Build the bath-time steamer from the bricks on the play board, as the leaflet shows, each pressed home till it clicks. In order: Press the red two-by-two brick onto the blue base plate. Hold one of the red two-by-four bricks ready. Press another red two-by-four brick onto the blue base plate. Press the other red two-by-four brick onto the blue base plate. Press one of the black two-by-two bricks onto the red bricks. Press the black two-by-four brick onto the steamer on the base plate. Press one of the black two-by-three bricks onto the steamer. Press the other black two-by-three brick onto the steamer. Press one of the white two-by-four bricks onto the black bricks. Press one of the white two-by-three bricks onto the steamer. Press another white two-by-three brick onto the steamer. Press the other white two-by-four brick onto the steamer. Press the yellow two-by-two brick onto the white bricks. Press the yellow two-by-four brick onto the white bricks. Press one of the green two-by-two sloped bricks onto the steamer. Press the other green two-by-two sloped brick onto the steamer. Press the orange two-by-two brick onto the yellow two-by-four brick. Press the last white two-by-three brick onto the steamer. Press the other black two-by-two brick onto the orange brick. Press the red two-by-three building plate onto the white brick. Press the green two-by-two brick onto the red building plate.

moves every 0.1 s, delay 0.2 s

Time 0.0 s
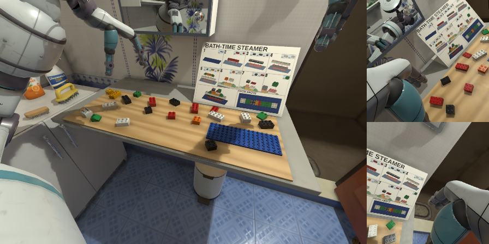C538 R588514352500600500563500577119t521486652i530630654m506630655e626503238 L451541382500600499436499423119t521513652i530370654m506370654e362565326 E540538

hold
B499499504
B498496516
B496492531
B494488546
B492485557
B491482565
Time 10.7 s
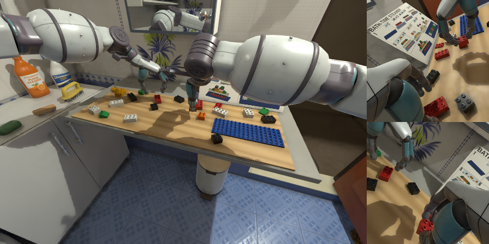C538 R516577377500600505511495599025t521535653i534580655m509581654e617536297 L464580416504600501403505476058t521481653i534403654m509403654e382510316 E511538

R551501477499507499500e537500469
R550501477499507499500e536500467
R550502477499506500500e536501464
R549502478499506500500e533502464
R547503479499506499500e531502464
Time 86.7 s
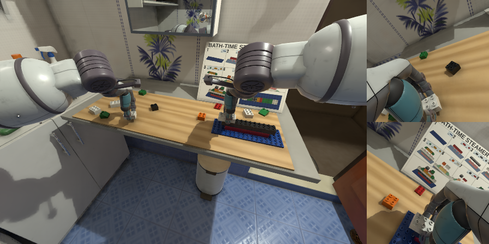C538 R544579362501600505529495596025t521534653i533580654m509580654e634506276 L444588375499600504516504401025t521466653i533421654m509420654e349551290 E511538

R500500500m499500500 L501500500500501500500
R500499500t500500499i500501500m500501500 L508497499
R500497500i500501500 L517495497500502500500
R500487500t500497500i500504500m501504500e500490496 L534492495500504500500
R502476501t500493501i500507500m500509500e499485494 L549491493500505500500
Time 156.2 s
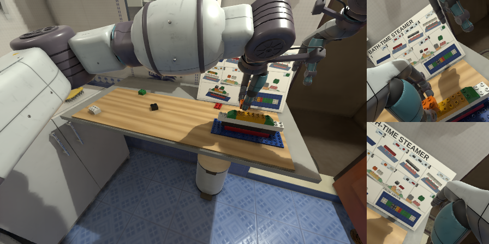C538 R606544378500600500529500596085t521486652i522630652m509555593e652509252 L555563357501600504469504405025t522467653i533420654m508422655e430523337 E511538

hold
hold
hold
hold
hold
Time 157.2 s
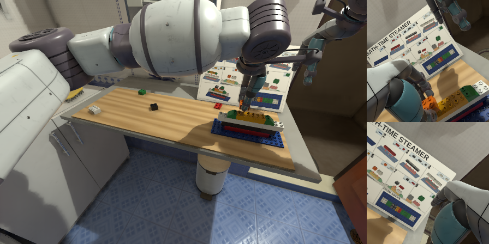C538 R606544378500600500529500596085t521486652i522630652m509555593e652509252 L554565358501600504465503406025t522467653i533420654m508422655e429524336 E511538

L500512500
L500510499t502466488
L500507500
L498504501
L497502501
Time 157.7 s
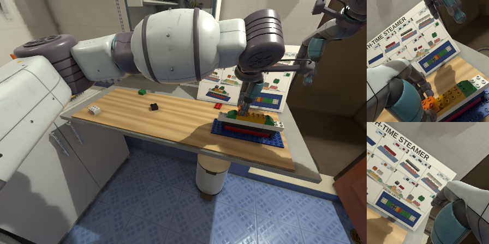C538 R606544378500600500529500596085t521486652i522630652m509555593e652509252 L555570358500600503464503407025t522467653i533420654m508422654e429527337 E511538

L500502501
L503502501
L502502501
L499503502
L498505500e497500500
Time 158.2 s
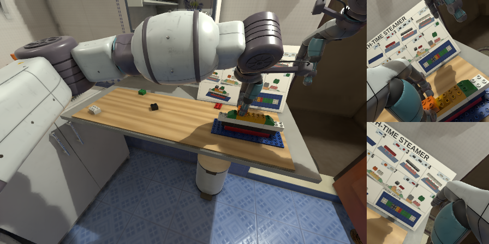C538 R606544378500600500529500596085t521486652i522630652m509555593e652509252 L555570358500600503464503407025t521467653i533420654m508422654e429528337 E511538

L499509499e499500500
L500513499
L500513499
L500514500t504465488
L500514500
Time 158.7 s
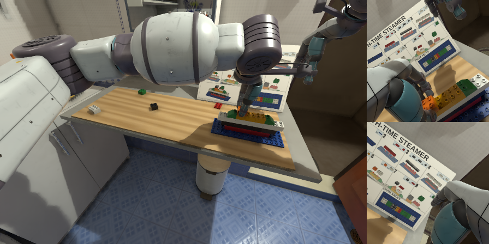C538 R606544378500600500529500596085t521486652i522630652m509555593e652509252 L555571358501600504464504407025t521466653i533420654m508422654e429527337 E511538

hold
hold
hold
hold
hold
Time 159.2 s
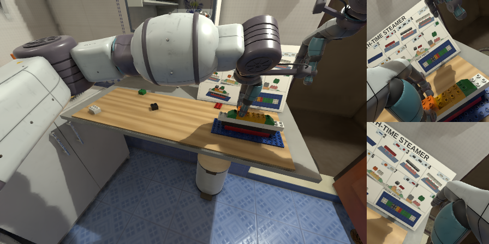C538 R606544378500600500529500596085t521486652i522630652m509555593e652509252 L555571358501600504464504407025t521466653i533420654m508422654e429528337 E511538

hold
L500508500t502482495i499508498m500509497
L500503500t500499500i500501500m500501500
L500502500t500501500i500499500m499500500
L500501499m500499500
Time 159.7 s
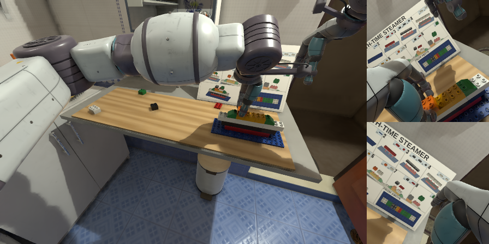C538 R606544378500600500529500596085t521486652i522630652m509555593e652509252 L554570358500600504464504407027t522467653i533420654m508421654e429527337 E511538

L500500499t500500499i500499500
L500498500i500499500m500499500
L500488500t500504500i500496500m500496500
L499477500t500508501i500491500m500489500
L493476501t500510501i500489500m501487500e492485497
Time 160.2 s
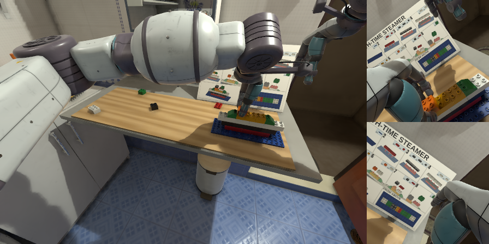C538 R606544378500600500529500596085t521486652i522630652m509555593e652509251 L554567358500600503464503407034t521471653i533415654m508417655e429526336 E511538

L483483503t500510500i500489500m501488500
L467490506500501500500t500506500
L452495509500502500500
L444498511500503499500e444508486
L441501511500503500500e441508482
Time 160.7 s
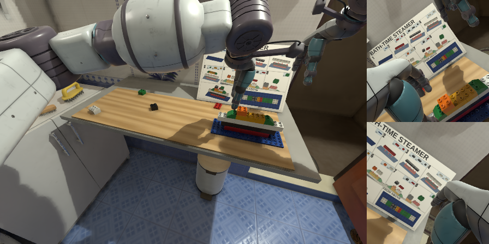C538 R606545378500600500529500596085t521486652i522630652m509555593e652509252 L541561360500600504462504407059t521482653i533403654m509403655e415524334 E511538

L440504511499502500500t500499500e441508478
L441504512499502500500e443509475
L440507511499503500500e445512472
L440508512500503500500e447512469
L440509512500502500500e451510467
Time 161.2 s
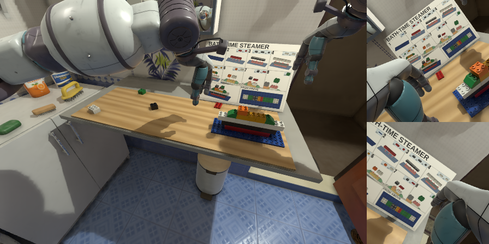C538 R606543378500600500529500596085t521486652i522630652m509555593e652509252 L509562366501600504457504410058t521481653i533403654m509402655e384528321 E511538

L440509511500502500500e452510464
L440511511500503500500e457510463
L441510512499503500500
L441511512499502500500
L440512511500502500500
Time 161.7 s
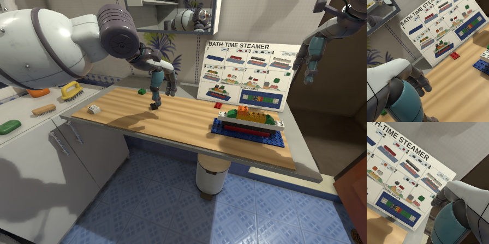C538 R606544378500600500529500596085t521486652i522630652m509555593e652509252 L477567372502600504453504412058t521481653i533403654m509402655e359534302 E511538

L440511511500502500500e469506461
L440510512500502500500e473504463
L441510512500503500500e477503465
L441511512500503500500e481503468
L440511511500502500500e483502469
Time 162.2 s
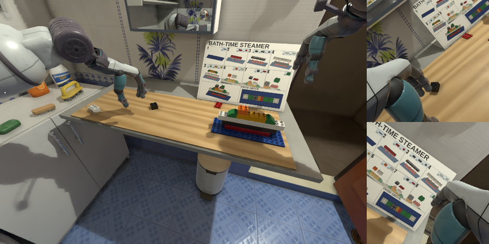C538 R606543378500600500529500596085t521486652i522630652m509555593e652509251 L445572378502600504449504414058t521481653i533403654m509402655e343537281 E511538

L440512511500502501500e486503473
L441510512500502500500e488503475
L441509511500503500500e490500479
L443509510
L449507510500502500500
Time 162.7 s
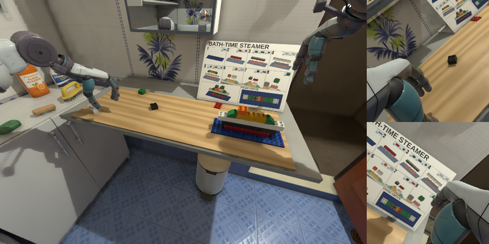C538 R606544378500600500529500596085t521486652i522630652m509555593e652509251 L409579385503600504444505417058t521481653i533403654m509402655e335539266 E511538

L462506508
L476504505
L490503502500500501500
hold
hold
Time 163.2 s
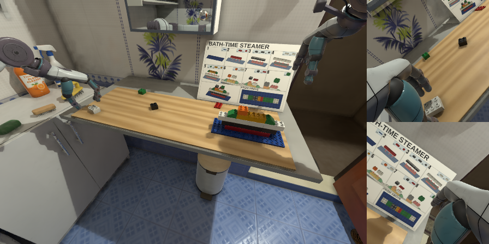C538 R606543378500600500529500596085t521486652i522630652m509555593e652509251 L395581388503600504443505418058t521481653i533403654m509402655e334539262 E511538

hold
hold
hold
hold
hold
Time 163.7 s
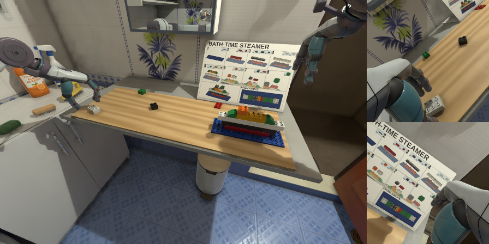C538 R606543378500600500529500596085t521486652i522630652m509555593e652509252 L395581388502600504443504418058t521481653i533403654m509402655e334539262 E511538

hold
hold
hold
hold
hold
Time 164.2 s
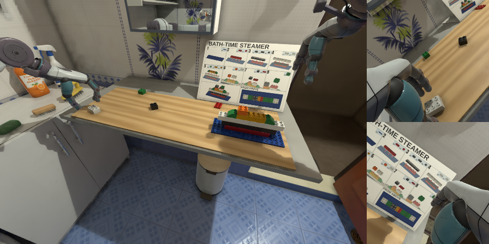C538 R606543378500600500529500596085t521486652i522630652m509555593e652509252 L395581388502600504443504418058t521481653i533403654m509402655e334539262 E511538

hold
L502507505t500496500i501503500m500504500
L504514509t500495500i501505500m500505500
L504519509t500495500i500505500m500505500
L503520507t500496500i500505500m500505500
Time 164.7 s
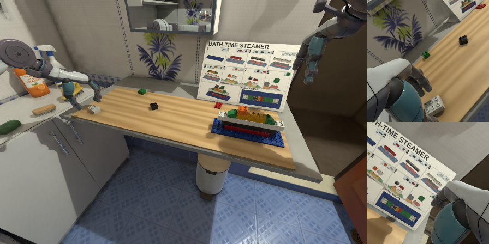C538 R606543378500600500529500596085t521486652i522630652m509555593e652509252 L396584390502600504443504418052t521478653i534405654m509406655e334540264 E511538

L502516504t500496500i500505500m500505500
L501510501t500496500i500505500m500505500
L500505500t500496500i500505500m500505500
Lt500496500i500505500m500505500
Lt500496500i500505500m500505500
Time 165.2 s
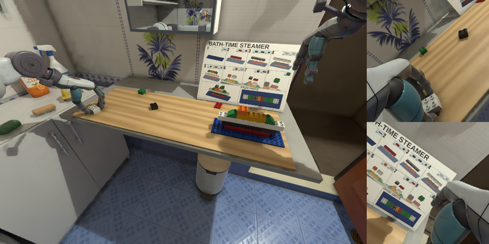C538 R606543378500600500529500596085t521486652i522630652m509555593e652509252 L397591392502600504443504418039t522473653i534413654m509413655e335541266 E511538

Lt500495500i500505500m500505500
Lt500494500i500505500m500505500
Lt500493500i500505500m500505500
Lt500492499i500505500m500506500
L500501501t500490498i499503499m500503498
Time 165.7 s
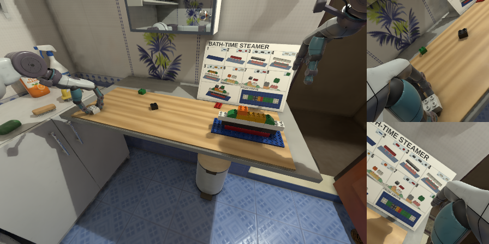C538 R606543378500600500529500596085t521486652i522630652m509555593e652509252 L396591392502600503443504418029t522470654i534420655m509421655e335541266 E511538

L500496501t502477494i498508497m499509496
L501490500t503465488i498514495m499514493
L507486498t504463486i498517494m499517492
L516485496t504463487i498519494m499518492
L532486493500499500500
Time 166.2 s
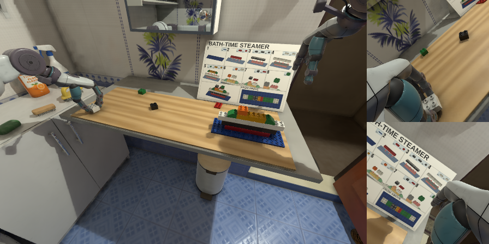C538 R606544378500600500529500596085t521486652i522630652m509555593e652509251 L398587391502600504443504418025t522467653i534421654m509421654e335541266 E511538

L547486490500497500500
L555487488500497500500e506496514
L559488487500497500500e508496517
L559488486500497500500e510496520
L560488486500498500500e514497526
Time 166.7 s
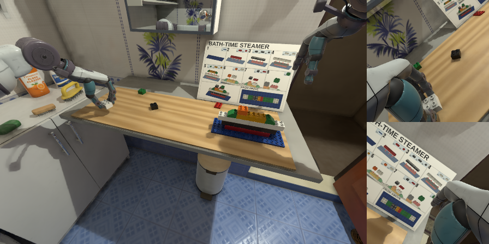C538 R606543378500600500529500596085t521486652i522630652m509555593e652509252 L422580386502600504447504416025t522467653i534422655m509422654e338540272 E511538

L559488486500498499500e517497529
L559489487500497499500e519496530
L559488487500497500500e522495533
L559489486500497500500e525494535
L559490486500497500500e529495537
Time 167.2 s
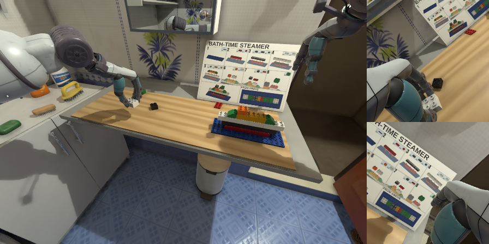C538 R606543378500600500529500596085t521486652i522630652m509555593e652509252 L454574379502600504451505413025t522467653i534422655m509422654e347538288 E511538

L560487487500497500500e531492537
L559490486500497500500e536492538
L559489486500497500500e539493538
L559489486500498500500e543490537
L560490487500498500500e547489536
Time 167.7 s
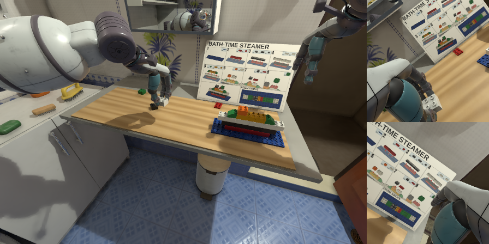C538 R606543378500600500529500596085t521486652i522630652m509555593e652509252 L486568371502600504457504410025t522467653i534422655m509422654e365534308 E511538

L560490487501497500500e549489534
L559491486500497499500e552488531
L559492486500497499500e554487528
L559492486500497500500e557487526
L559493486501497500500e560488523
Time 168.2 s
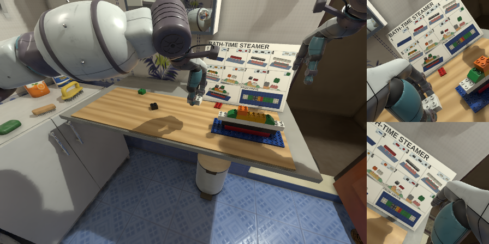C538 R606544378500600500529500596085t521486652i522630652m509555593e652509252 L518563364502600504461504408025t522467653i534422655m509422654e392528325 E511538

L559495487501497500500e560491520
L559496487500497500500e562490516
L559497486500498500500e560490512
L557498487501498499500e560491508
L551503488501497499500
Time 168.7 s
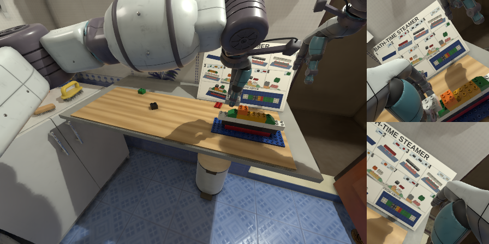C538 R606543378500600500529500596085t521486652i522630652m509555593e652509251 L550560357501600504467504406025t522467653i534422655m509422654e425521335 E511538

L537506491
L523508495500499500500
L509506498
hold
hold
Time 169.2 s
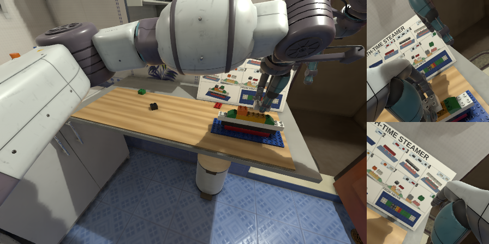C538 R606544378500600500529500596085t521486652i522630652m509555593e652509251 L568563353501600504470504405025t522467653i534422655m509422654e444522337 E511538

hold
hold
hold
hold
hold
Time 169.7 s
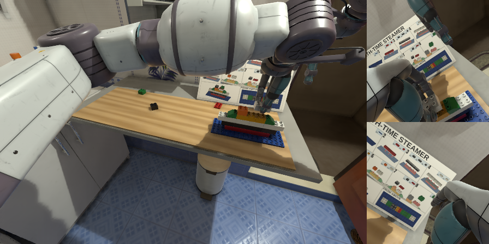C538 R606544378500600500529500596085t521486652i522630652m509555593e652509252 L567563353501600504470504405025t522467653i534422655m509422654e444522337 E511538

hold
L501501502
L502503503499501499500
L502506502
L501508501
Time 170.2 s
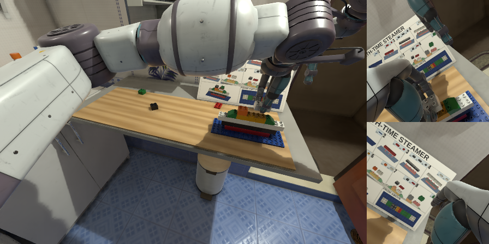C538 R606544378500600500529500596085t521486652i522630652m509555593e652509252 L568563353502600504469504405025t522467653i534422655m509422654e444523337 E511538

L500510500
L500511500e499502500
L500511500
L500508500
L498505500
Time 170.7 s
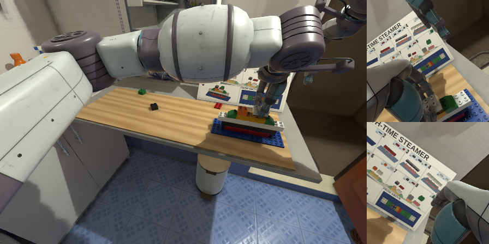C538 R606544378500600500529500596085t521486652i522630652m509555593e652509252 L568569354502600503469504405025t522467653i534422655m509422654e443525338 E511538

L497501501
L499501500
L502501498
L500501498
L498502499
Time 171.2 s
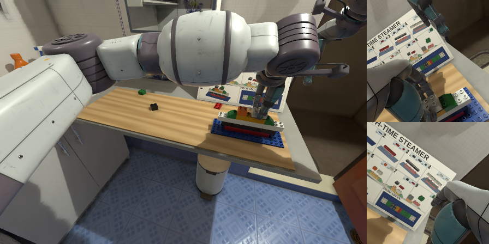C538 R606544378500600500529500596085t521486652i522630652m509555593e652509252 L568570354502600503469504405025t521467653i534422655m509422654e443526338 E511538

L499505500
L500509501
L501513501
L501516501
L500516501
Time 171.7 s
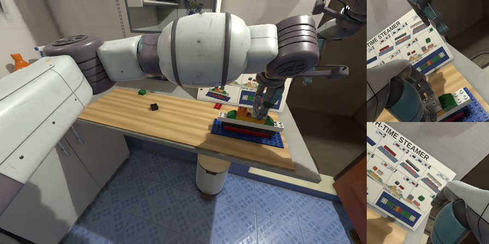C538 R606544378500600500529500596085t521486652i522630652m509555593e652509252 L568571354503600504469504405025t521467653i534422655m509422654e443527338 E511538

hold
hold
hold
hold
hold
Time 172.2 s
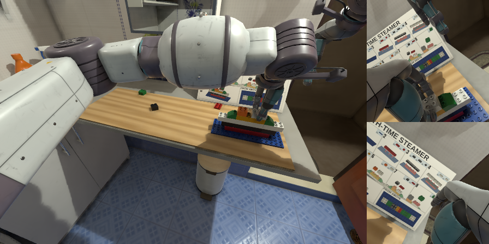C538 R606544378500600500529500596085t521486652i522630652m509555593e652509252 L568571354503600504469505405025t521467653i534422655m509422654e443528339 E511538

L500508501t503470490i497514495m499514494
L500503500t501488497i499505498m500506498
L500502500t500501500i501500500m500501500
L500501500i501500500m500499500e500497500
L500500500i500499500e500496500
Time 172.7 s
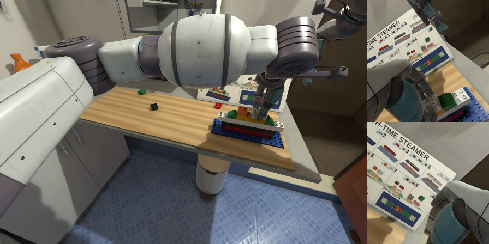C538 R606544378500600500529500596085t521486652i522630652m509555593e652509252 L568571353502600503469504405027t521469653i534421654m510421654e443528338 E511538

L500498500t500499500m500499500
L500485500t500502500i500498500m500498500
L499474500t500505500i500493500m500493500
L493474502500499500500t500508499i499490500m499490500
L485482506500497500500t500508500i499489500m499489500e489490498
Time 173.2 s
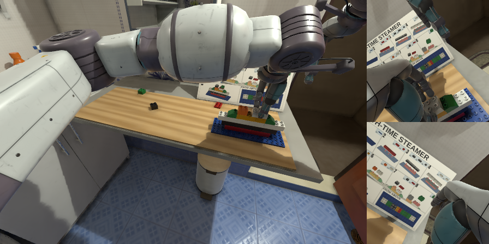C538 R606543378500600500529500596085t521486652i522630652m509555593e652509251 L567564353502600503469504405034t521472654i535417655m510417655e443523337 E511538

L470491513500493500500t500508500i499490500m500490500e475494498
L456497518500491500500t500504500e465498497
L448502521499490500500e458503496
L445503522500489500500m500499500e457504494
L444509522500488501500e458507493
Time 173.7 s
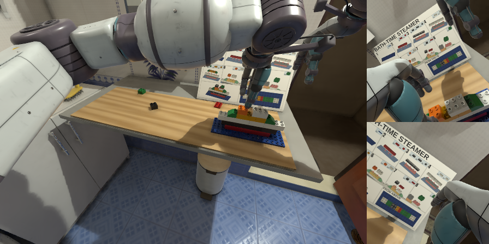C538 R606543378500600500529500596085t521486652i522630652m509555593e652509251 L550559360502600504481504402057t521481653i533403655m509403655e428520336 E511538

L445511522500488501500e459505491
L445514523500488501500e460508490
L445514524500488501500e461509489
L445516523500489501500e460509487
L445516522500489500500e463510486
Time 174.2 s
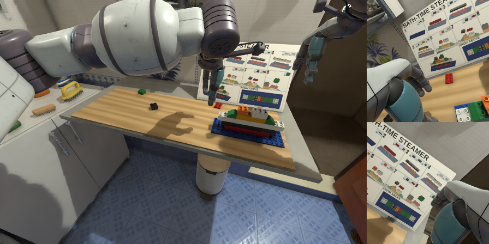C538 R606543378500600500529500596085t521486652i522630652m509555593e652509251 L520565373501600504503504400058t521481653i533403655m509403655e405525331 E511538

L445515522500488500500e465509485
L444517523500488501500e465510484
L445515523500489501500e469509484
L445516522500489501500e469509483
L448514522500489501500e473507484
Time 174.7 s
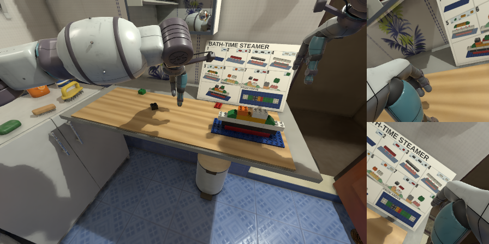C538 R606544378500600500529500596085t521486652i522630652m509555593e652509252 L490574385500600504524504403058t521481653i533403655m509403655e386531322 E511538

L452513519500490501500e478506486
L465510514501492500500e483506489
L478508509501495500500e490503493
L491504504e496501497
L498501501
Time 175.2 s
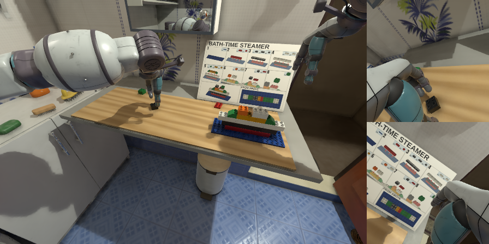C538 R606543378500600500529500596085t521486652i522630652m509555593e652509251 L468581394499600504539504408058t521481653i533403655m509403655e375534315 E511538

L500501500
hold
hold
hold
hold
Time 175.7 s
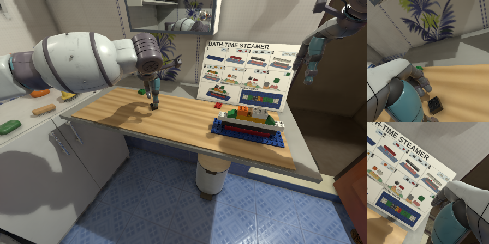C538 R606544378500600500529500596085t521486652i522630652m509555593e652509251 L467581394499600504539504408058t521481653i533403655m509403655e375534315 E511538

hold
hold
hold
hold
hold
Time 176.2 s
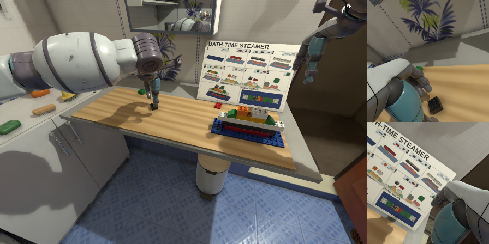C538 R606544378500600500529500596085t521486652i522630652m509555593e652509252 L467581394499600504539504408058t521481653i533403655m509403655e375534315 E511538

hold
L498506505500499500500t500497500i500502500m500503500
L497513509t500495500i500505500m500505500
L497519509t500495500m500505500
L498520507t500496500i500505500m500505500
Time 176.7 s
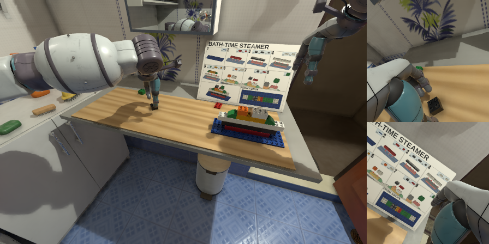C538 R606544378500600500529500596085t521486652i522630652m509555593e652509252 L466584396498600504540504409053t521479653i533405655m509406655e375536316 E511538

L498516503t500496500i500505500m500505500
L499510501t500496500i500505500m500505500
L500504500t500496500i500505500m500505500
L500502500t500496500i500505500m500505500
Lt500496500i500505500m500505500
